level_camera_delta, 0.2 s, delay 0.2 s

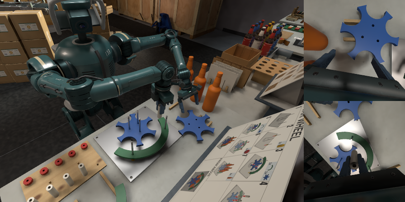R 57 516 537, -1 100 0, 47 1 -88, 20. L 257 661 720, 29 91 -30, -82 7 -56, 110. Base. Camera 724, 2 65 76, 100 -3 0

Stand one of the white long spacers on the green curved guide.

R538498522499498499480 L500500500500500500500
